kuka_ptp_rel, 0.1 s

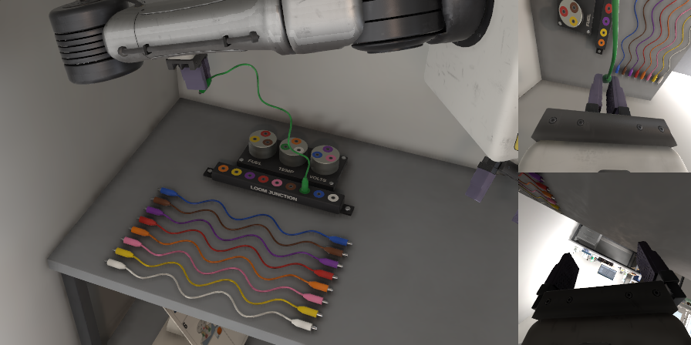R joints -31 5 -15 124 41 -103 32, 126 -67 983, -36 61 -71, -31 -79 -53, 94. L joints 59 57 -80 90 84 -74 -93, 498 354 1079, -10 -15 -98, -82 57 0, 11. Torso joints 681. Base. Camera -582 568 1827, 71 -22 -66, -29 -96 0

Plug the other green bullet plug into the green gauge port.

L: PTP_REL {A1 0.11, A2 -1.29, A3 0.93, A4 -0.18, A5 2.47, A6 -0.97, A7 1.41}
L: GRIP(0.0)
